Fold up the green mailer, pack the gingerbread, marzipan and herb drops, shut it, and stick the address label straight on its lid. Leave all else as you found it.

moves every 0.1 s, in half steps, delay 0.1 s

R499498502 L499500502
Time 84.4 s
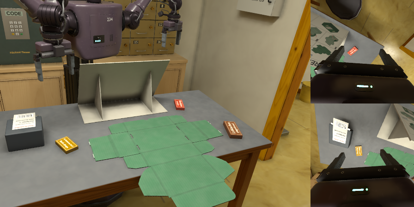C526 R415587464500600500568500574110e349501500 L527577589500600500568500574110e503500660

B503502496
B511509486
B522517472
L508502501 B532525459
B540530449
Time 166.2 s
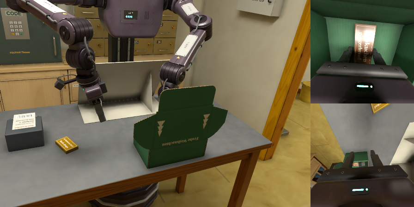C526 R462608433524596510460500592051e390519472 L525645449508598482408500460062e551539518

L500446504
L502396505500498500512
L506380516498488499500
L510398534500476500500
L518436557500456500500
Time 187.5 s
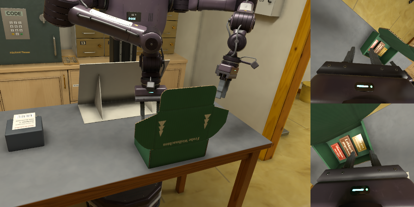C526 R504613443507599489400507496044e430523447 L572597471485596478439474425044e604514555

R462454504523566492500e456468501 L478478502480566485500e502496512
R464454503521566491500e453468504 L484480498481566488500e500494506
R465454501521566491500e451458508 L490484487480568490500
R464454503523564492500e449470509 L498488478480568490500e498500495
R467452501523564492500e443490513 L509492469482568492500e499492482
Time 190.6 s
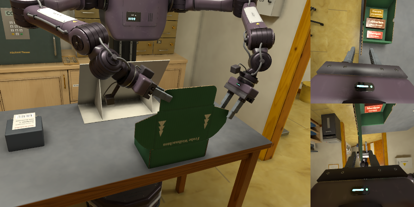C526 R515578421580550534460501592037e404527452 L572602445458589482461500592040e595513530

R490504520459500483500 L498498504498500499493
R487504525445500475493
R489506528436500471500 L498498504500500500493
R489512528434500471493
R490518524434500471500 L499500502500500500493
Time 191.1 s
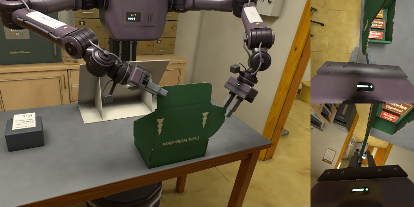C526 R513579427589543511465551579019e389531459 L571602446458589482461500592023e595513531

R491522522433500472493e471518527
R492526518432502472500e483522521 L501500503500500500493
R495530513432502470495
R495534511435500473500 L499498502500500500497
R498530506435500473497 L500498500
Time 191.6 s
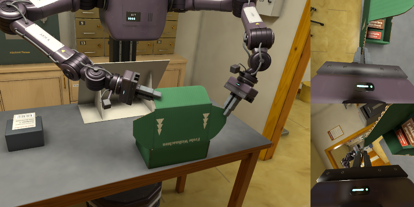C526 R511585432598517492486594532008e381536467 L571603446458589482461500592005e595513530

R498532506436500471500 L499498502500498500497
R499526502436500471497
R501526503439500475500
R503524499443500474500
R503520497455500479500
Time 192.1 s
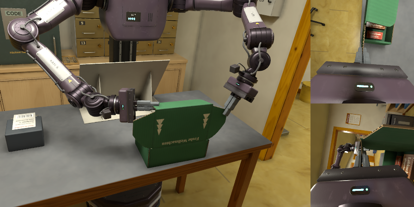C526 R511593432599486491511596474002e388551468 L571602445459589481460501592002e596513531

R503516497468502484540
R502510501482502491540
R501506503495500496540
R501504503503500499540
R499502502504500500532
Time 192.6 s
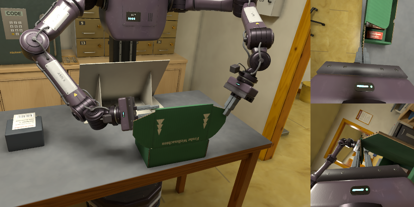C526 R511596431597475495520586453020e397559469 L572602445459589481460501592002e596513531

hold
hold
hold
hold
hold
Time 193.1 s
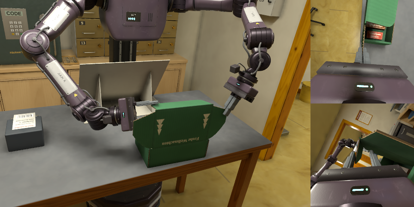C526 R511596431597475495520587455045e397560469 L572602445459589481460501592002e596513531

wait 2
R452494502512498512500e461460495
R411488500521492524500
R418482494498482532500
R451480493471472533500
R470478488456466534500
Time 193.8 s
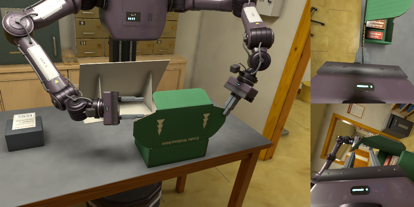C526 R497594430600493503507590457044e385546468 L571602446459589481460500592002e596513531

R478480486452464532500
R478482486450464531500
R478482486450464531500
R479484483450464531500
R484488480449464533500
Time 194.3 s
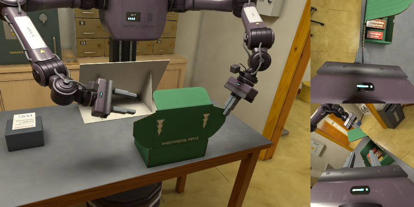C526 R490589426591530530504564423044e384525462 L571602445458589482460500592002e595513531

R490492476449466533500
R496494472450466531500e553442470 L501500503
R500498470452464532500e564458470
R503500467451464534500e571464471
R507502466449466533500e573464476
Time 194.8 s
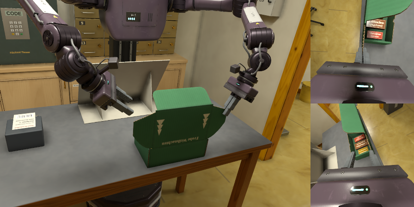C526 R488588418565568533520526406044e395508455 L571602445458589482460500592002e595513531

R510512470453466530500e572474478
R522540483464474524500e567498478
R534564497476484516500
R530562506488492508500
R520540508
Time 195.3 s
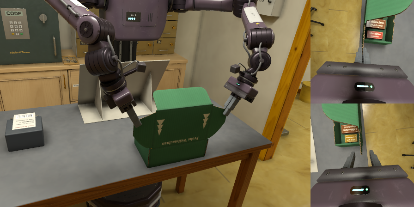C526 R494599412542589519539501408044e412504450 L571602445458589482460500592002e595513531

R508518506498500499500
hold
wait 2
R501498503
hold
R500498504500500500493 L499500502500502500500
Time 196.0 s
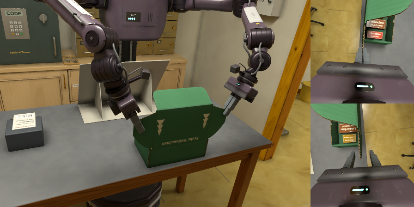C526 R495602413542589518540500408044e415506449 L571602445458589482460500592002e596513531

hold
R497498507500508500500 L496500505500496500500
R491500516500522500500 L493500512500482500500
R489498528500538500493 L488500519500464500500
R491498533500554500500 L482500527500448500500e527512555
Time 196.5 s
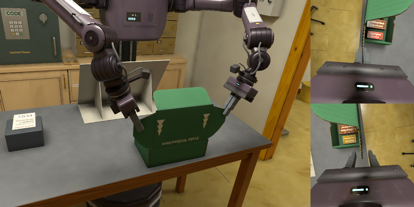C526 R495603414543589515532500405037e411507450 L571602446459589480455500590002e597513533

R496498535500564500493 L475500529500436500500
R499498539500570500500 L471500527501430503500
R505498539500572500493 L469500524501428503500
R513500538500572500500e508504497 L466500519499428502500
R518502535500572500493 L462500513501428503500e497508486
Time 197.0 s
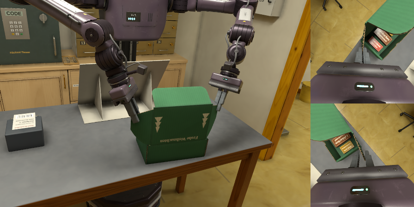C526 R494602424543589487473500404017e398511453 L565602453478589460413501549002e603517548

R523500533500572500500 L460500507501428503500
R528502527499572497496 L460500503501430503500
R531502526499570497500 L460500498501432503500
R527502520500564500497 L463500495502438501500
R524502514500554500500 L468500493500448500500
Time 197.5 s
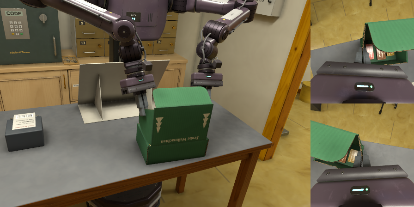C526 R500602432526589463418500443004e413511449 L556602454509589455402500482002e599519538

R516506513496540498500 L475502498496462500500
R508510516491522496500 L482506506490480498500
R501516520483512493500 L482514517483494495500
R495522522477506493500 L484520524475500492500e501514507
R493528523475504492500 L483524525472502489500
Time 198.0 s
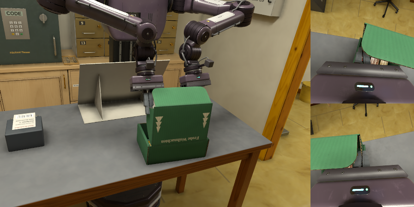C526 R503603436517584448405502470002e428514447 L551604454525584453412499452002e593522526

R491534522474502489500 L483528525472504489500
R491538522474502489500 L481530525472504489500
R492540520476502490500 L482530523475504487500
R491540516482500491500 L483528519479506489500
R490538513487496495500 L489526515486510488500
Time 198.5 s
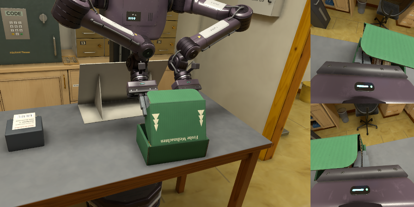C526 R501609442526561425405503470002e438526448 L548610461535563430413495451002e593526527

R488538512493492501500e507508503 L493524512494514489500
R484538513501488509500e533450494 L498522510503518488500e441448439
R486530512508488512500e547422491 L501514507506516490500e449458455
R493518506e539438495
Re525464497
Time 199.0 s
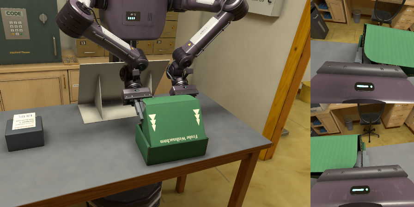C526 R498614444533551420408500462003e440529449 L547616465533553422408499461002e579514511

R498512506
hold
hold
L499500497504502500524
hold
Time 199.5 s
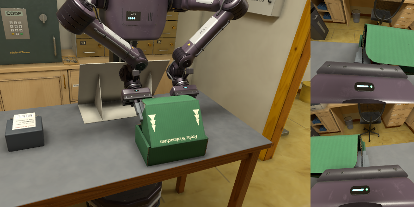C526 R498615444533552421408500462002e441528449 L548616465532553422408500462002e578513510

hold
L498500499502500501500
hold
hold
L498488521504502500500
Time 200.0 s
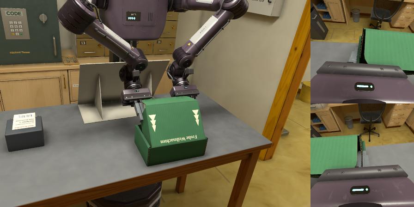C526 R498615444533552421408499461002e441528449 L548616464532554422407500462026e578512510

L497472555509506499500e508470512
L509460567521502502500e534464533
L528454553535492504500e580490585
L543452533539482510500e594512613
L546452519535476519500e568496602
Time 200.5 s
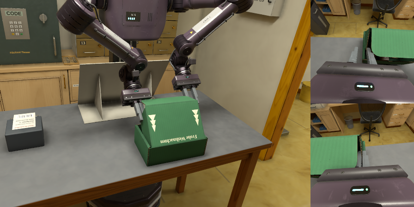C526 R498615444533552422408499461002e441527449 L550608476531566431407505463026e588507520

L531454509527472529500e540478575
L511458500518472535500e529476566
L502460494510470539500
L499462491507470542500
L496466488507468540540
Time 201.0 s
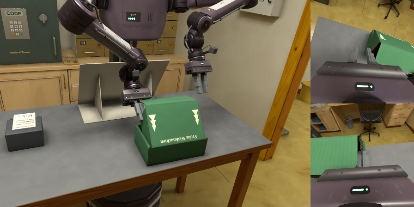C526 R498615444533552421408499461002e441528449 L557596478522587455420490441026e600504543

L491470485507466535500
L484474480507462529500
L476482479512458524500
L469490476514456519500
L464496472515454515500e467486428
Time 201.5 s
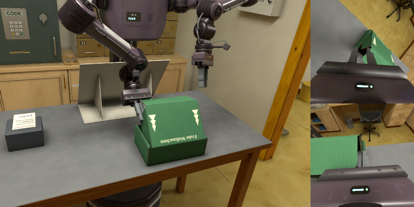C526 R498615444533552421408499461002e441527449 L554589474507594466451474417026e601502545

L462498471517454511500e462486426
L463498474518454509500e456490428
L462500476518454509500e451480434
L461498473515454511500e446470441
L459500472515454511500e444470447
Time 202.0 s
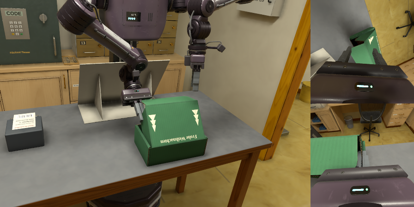C526 R498615444533552421408499461002e441528449 L544588466506599485495485401066e590498526

L456504471517454511500e442480448
L449518470514460508500e446504447
L441544471508474506500e448532444
L449556477505488504500
L477552488
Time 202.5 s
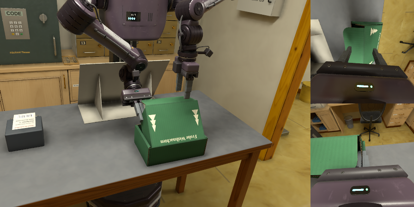C526 R498615444533552422408499461002e441528449 L531593458501600499533499406066e575497511

L497536497
hold
R500504504506500502500 L502506501498500499500
hold
hold
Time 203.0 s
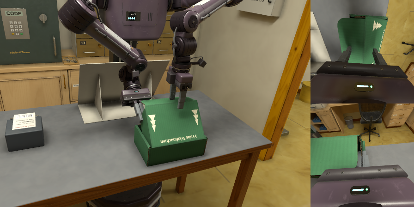C526 R498616444533552421408499460002e442527449 L528600456500600500535501406066e572502507

R501504503506500502524
hold
hold
hold
R505496504
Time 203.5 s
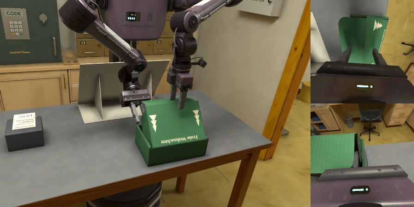C526 R498617444533553422408499460026e443526449 L528601455500600501535501406066e572502507

hold
Re488496497
Re470500494
Re464498494
Re467494495
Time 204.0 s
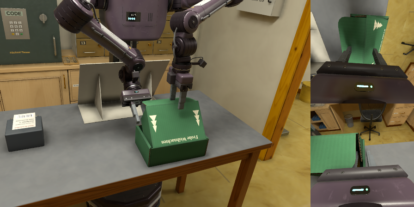C526 R498616444533554422408499460026e439526448 L528601456500600500535500406065e572502508

Re471492497
Re473492497
hold
Re479492498
hold
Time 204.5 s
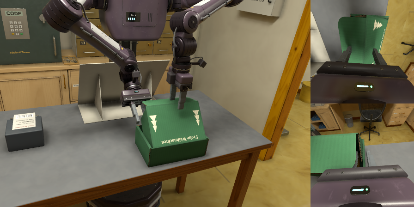C526 R498616444533554422408499460026e431526448 L528601455500600500535500406066e572502508

Re478496500
hold
hold
R501498503e481504503
Re479510504
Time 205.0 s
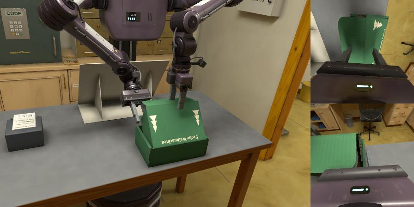C526 R498616444533554422408499460026e428525447 L528601455500600500535500406066e572502508

hold
Re489514506
R493494512504500500514
R468480541511496500500
R452470554517494501500
